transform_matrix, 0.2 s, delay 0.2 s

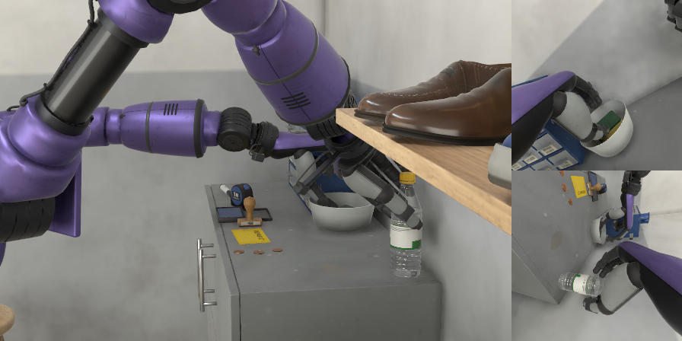R 788 -696 938, 53 -47 -71, 67 74 0, 84, tips 26 27 217, 37 137 219, 7 137 219, -22 138 213, -48 142 192. L 1042 -408 888, 41 -33 -85, -67 53 -52, 69, tips 26 -34 217, 42 -129 219, 11 -130 219, -17 -71 115, -37 -68 104. Camera -622 -1435 1350, 77 61 -20, 62 -78 -1
right matrix: -0.526 0.669 0.525 0.788 0.475 0.743 -0.471 -0.696 -0.706 0.002 -0.709 0.938; gripper: 0.084; thumb: 0.026 0.027 0.217; index: 0.037 0.137 0.219; middle: 0.007 0.137 0.219; ring: -0.022 0.138 0.213; little: -0.048 0.142 0.192
left matrix: -0.622 -0.669 0.406 1.042 -0.783 0.528 -0.329 -0.408 0.006 -0.523 -0.853 0.888; gripper: 0.069; thumb: 0.026 -0.034 0.217; index: 0.042 -0.129 0.219; middle: 0.011 -0.130 0.219; ring: -0.017 -0.071 0.115; little: -0.037 -0.068 0.104

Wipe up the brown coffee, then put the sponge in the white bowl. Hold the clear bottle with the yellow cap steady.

right matrix: -0.524 0.670 0.526 0.747 0.474 0.743 -0.473 -0.659 -0.707 0.002 -0.707 0.987; gripper: 0.100; thumb: 0.026 0.019 0.217; index: 0.037 0.145 0.219; middle: 0.007 0.145 0.219; ring: -0.022 0.146 0.213; little: -0.048 0.149 0.191
left matrix: -0.622 -0.669 0.407 1.037 -0.783 0.529 -0.328 -0.403 0.005 -0.523 -0.853 0.948; thumb: 0.026 -0.033 0.217; ring: -0.017 -0.071 0.114; little: -0.037 -0.069 0.104
